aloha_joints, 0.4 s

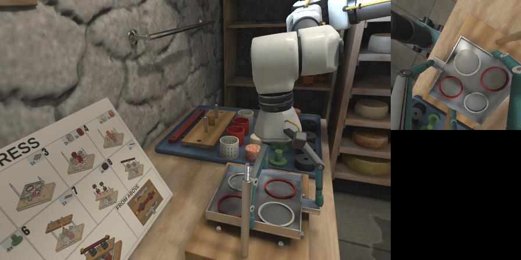R joints 82 31 -96 123 84 -85 95, 416 -14 75, -12 1 -99, 99 -4 -13, 175, tips 0 -72 204, 95 47 191, -93 46 193. Torso joints 381. Base. Camera 432 450 453, 31 -85 -43, -95 -31 -6
[1.426, 0.537, -1.675, 2.140, 1.467, -1.477, 1.650, 1.00, 0.000, -0.072, 0.204, 0.095, 0.047, 0.191, -0.093, 0.046, 0.193, 0.381, 0.000, 0.000, 0.000]

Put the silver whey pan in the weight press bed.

[1.413, 0.542, -1.692, 2.145, 1.427, -1.466, 1.646, 0.92, 0.000, -0.071, 0.204, 0.074, 0.043, 0.199, -0.071, 0.041, 0.200, 0.381, 0.000, 0.000, 0.000]
